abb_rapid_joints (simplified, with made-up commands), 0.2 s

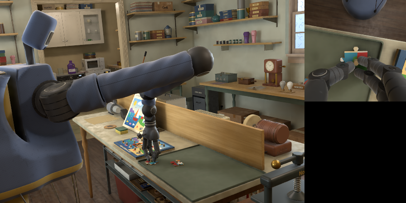R joints 105 33 -118 127 -67 -1 95, 580 -121 33, 0 1 -100, 7 100 1, 1, tips 0 -12 176, 15 14 178, -15 8 177. Torso joints 642. Base. Camera -372 -1386 656, 60 78 -20, 78 -62 -8
MoveAbsJ [105.3,33.2,-117.5,127.1,-66.8,-1.1,94.8], v10, fine, tool0;
g_MoveTo 1.1;
Set_thumb [0.0,-12.4,176.1];
Set_index [15.2,14.2,178.2];
Set_middle [-15.2,8.3,177.2];
Set_torso [641.7];
Set_base [0.0,0.0,0.0];

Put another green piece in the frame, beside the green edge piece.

MoveAbsJ [105.5,33.4,-117.4,127.3,-66.9,-0.9,94.9], v20, fine, tool0;
g_MoveTo 0.0;
Set_thumb [0.0,-9.4,174.9];
Set_index [15.2,9.0,176.6];
Set_middle [-15.2,9.1,177.5];
Set_base [0.1,0.0,0.0];
